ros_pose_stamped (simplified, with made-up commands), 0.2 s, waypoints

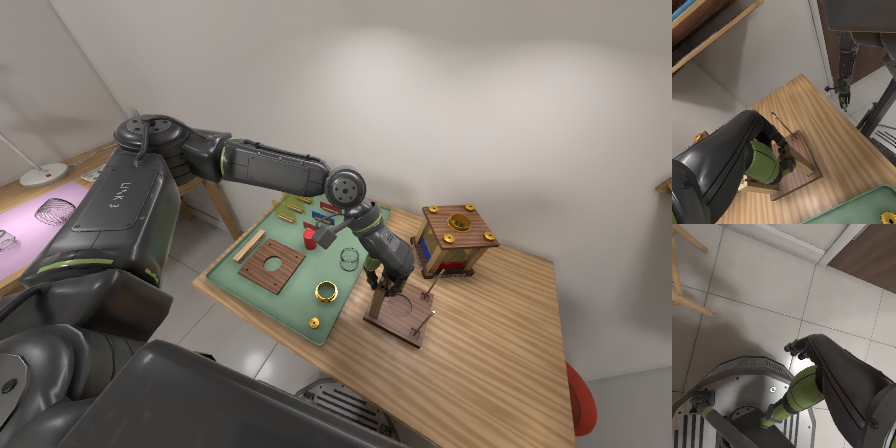R -63 -312 445, 37 52 -77, -37 -67 -64, 96, tips 15 -12 123, 21 106 124, 4 106 125, -13 107 122, -28 104 102. L 319 1 1004, -15 -2 -99, 18 98 -5, 6, tips 15 -30 124, 16 -58 125, 7 -45 62, -10 -42 56, -22 -41 51. Base. Head 19 48. Camera 95 25 1425, 63 22 -74, 32 -95 0
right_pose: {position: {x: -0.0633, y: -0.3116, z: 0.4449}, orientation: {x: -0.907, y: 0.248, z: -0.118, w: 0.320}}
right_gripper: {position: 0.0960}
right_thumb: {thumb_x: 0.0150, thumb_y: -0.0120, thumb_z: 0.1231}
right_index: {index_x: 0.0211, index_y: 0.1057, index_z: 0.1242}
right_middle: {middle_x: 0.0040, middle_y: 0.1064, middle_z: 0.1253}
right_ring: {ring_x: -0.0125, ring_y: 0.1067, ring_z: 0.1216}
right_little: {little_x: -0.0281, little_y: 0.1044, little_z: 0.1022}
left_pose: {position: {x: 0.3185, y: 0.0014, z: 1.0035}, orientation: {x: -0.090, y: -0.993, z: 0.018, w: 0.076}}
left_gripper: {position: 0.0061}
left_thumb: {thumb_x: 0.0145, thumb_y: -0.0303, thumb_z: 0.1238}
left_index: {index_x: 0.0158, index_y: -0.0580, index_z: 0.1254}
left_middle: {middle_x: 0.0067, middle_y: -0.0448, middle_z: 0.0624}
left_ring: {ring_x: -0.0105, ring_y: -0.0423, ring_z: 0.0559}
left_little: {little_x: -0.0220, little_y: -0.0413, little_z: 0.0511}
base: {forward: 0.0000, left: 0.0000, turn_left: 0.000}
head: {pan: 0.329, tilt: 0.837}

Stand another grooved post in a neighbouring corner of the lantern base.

right_pose: {position: {x: -0.0633, y: -0.3117, z: 0.4448}, orientation: {x: -0.907, y: 0.248, z: -0.118, w: 0.320}}
right_index: {index_x: 0.0211, index_y: 0.1056, index_z: 0.1243}
right_ring: {ring_x: -0.0126, ring_y: 0.1067, ring_z: 0.1216}
left_pose: {position: {x: 0.3184, y: 0.0010, z: 1.0010}, orientation: {x: -0.091, y: -0.993, z: 0.018, w: 0.076}}
left_gripper: {position: 0.0000}
left_thumb: {thumb_x: 0.0189, thumb_y: -0.0627, thumb_z: 0.1094}
left_index: {index_x: 0.0226, index_y: -0.0264, index_z: 0.1080}
left_middle: {middle_x: 0.0067, middle_y: -0.0448, middle_z: 0.0623}
left_ring: {ring_x: -0.0107, ring_y: -0.0426, ring_z: 0.0556}
left_little: {little_x: -0.0213, little_y: -0.0405, little_z: 0.0518}
base: {forward: 0.0001, left: -0.0001, turn_left: 0.000}
